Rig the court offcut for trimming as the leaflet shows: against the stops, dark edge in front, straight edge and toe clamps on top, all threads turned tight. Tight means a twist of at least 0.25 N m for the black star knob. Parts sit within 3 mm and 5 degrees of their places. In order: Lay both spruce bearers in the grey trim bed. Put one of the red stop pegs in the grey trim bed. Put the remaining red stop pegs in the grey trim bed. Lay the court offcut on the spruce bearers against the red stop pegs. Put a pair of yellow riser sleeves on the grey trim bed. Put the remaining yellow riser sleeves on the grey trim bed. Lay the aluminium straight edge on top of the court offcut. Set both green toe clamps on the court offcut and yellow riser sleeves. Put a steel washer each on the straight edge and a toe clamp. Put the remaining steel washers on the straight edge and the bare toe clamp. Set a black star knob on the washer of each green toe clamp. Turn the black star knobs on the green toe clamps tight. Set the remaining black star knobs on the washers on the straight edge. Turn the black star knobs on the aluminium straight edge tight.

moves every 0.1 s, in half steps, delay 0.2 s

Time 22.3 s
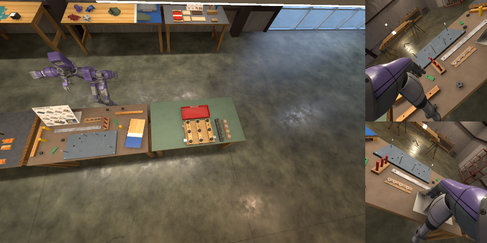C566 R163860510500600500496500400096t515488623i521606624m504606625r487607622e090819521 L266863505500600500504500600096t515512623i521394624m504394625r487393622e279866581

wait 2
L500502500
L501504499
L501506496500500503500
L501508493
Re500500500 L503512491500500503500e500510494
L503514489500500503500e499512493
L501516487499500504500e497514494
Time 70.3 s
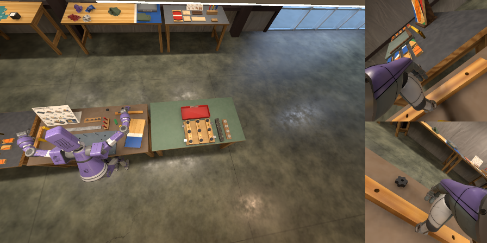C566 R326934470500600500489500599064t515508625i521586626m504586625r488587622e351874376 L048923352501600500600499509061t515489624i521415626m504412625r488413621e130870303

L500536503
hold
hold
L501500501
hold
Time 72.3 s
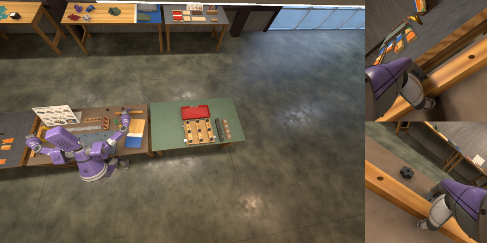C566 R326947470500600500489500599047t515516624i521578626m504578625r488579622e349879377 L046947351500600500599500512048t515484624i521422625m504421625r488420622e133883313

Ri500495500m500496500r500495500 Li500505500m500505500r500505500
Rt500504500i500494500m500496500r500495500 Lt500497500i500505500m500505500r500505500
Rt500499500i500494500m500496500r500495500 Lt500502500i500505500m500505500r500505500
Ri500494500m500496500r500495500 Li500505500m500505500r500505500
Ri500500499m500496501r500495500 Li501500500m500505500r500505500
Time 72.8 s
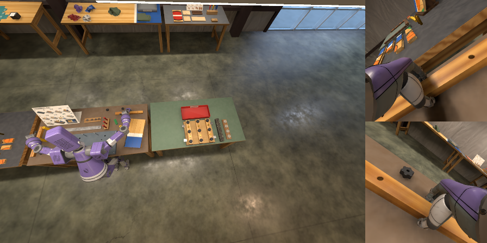C566 R326947470500600500489500599037t515520625i521571626m504572625r488572622e349879377 L046947351500600500599500512037t515480624i521429625m504428625r488428622e133883313

Rm500496501r500495500 Lt500492499i500504499m500501499r500505500
Ri500502500m500495500r500499500 Lt501476495i500511497m500503498
Rt500503499i500500501m500499499r500499500 Lt503464489i499518494m500507497r500505499
Rt501517497i500492499m500497498r500497499 Lt503463488i499519494m500509497r500507498
Rt502531492i500484496m500493497r500496499 Lt503463487i499521493m500511497
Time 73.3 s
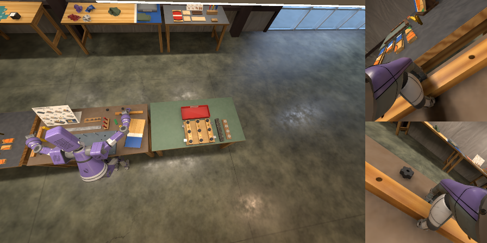C566 R326946470500600500489500599037t515517625i521570625m504567626r488567622e349879377 L046947351500600500599500512033t515480624i521432625m504431625r488432622e133883313

Rt503538488i499480493m500489496r500494498 Lm500510497
Rr500493498
Rt503537487i499480493m500487495
hold
Rm501487496
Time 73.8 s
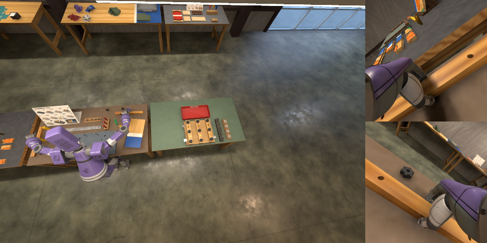C566 R326947470500600500489500599032t516520624i520567625m504567625r487567622e349879377 L046947351500600500599500512032t516479624i521432625m504432625r487433622e133883313

Rt502537487
R500496500 L500496500
R500476497500502500500 L500476500
R499450493500508500500 L499450499
R493424473500524500500 L500420497
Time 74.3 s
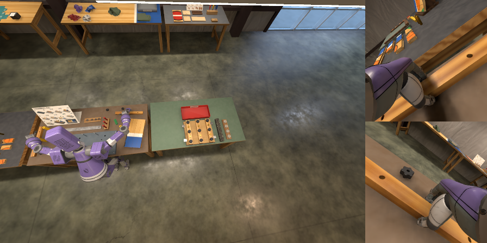C566 R325946470500600500489500599032t516520624i520567625m504567626r487566622e349879377 L046946351500600500599500512032t516479624i521432625m504432625r487433622e133883313

R487408451500542500500 L501402499
R484412434500554500500 L501414499t501464487
R481422425500562500500e525460480 L500442500
R476438415500566500500 L499470501
R474454410500564500500t500537487r501494498
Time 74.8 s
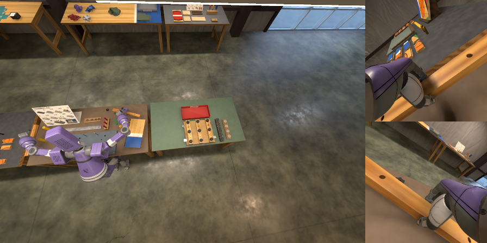C566 R323926459500600500521500598032t517520624i520567625m504567626r487566622e357871371 L046926351500600500599500512032t516479624i521432625m504432625r487433622e130874307

R471462401497566500500
R469468397497566500500
R464472394497566500500
R456472387497566500500e472470526 Lt500464487r501507498
R451472385497564500500e465452530
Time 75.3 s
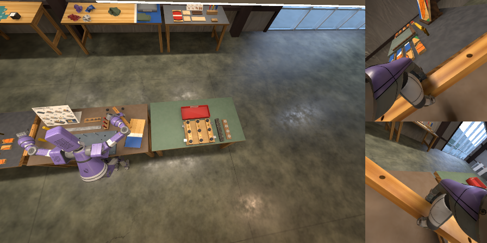C566 R316915434500600501572500570032t517520624i520567625m504567626r487566622e359865370 L046924351500600500599500512032t516479624i521432625m504432625r487433622e130873307

R448472385497562500500e454426530 Le500490497
R444474383497562500500t499537486e444412529 Le499488499
R441472386497562500500e435408526
R438480386496560499500e432440529
R435486389496558499500e434468530
